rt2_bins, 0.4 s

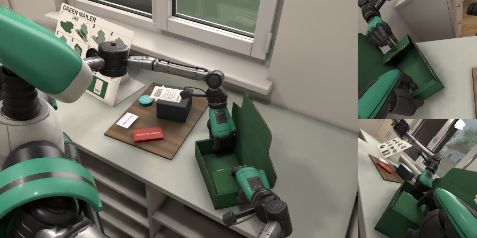R 528 -136 856, 11 47 -88, 18 86 48, 35, tips 15 14 124, 14 84 126, 6 43 74, -10 40 67, -22 39 60. L 566 63 823, 3 15 -99, 15 98 15, 0, tips 17 -41 123, 17 -59 122, 6 -46 62, -10 -43 56, -22 -42 51. Base. Camera 136 -596 1618, 31 68 -66, 91 -41 1

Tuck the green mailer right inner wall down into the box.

0 126 118 122 104 134 128 164 128 128 128 128 126 127 128 128 128 128 128 128 128 128 128 128 128 128 128 128 128 255 128 128 128 128 128 128 128 128 128 128 128 128 128 128 128 128 128 128
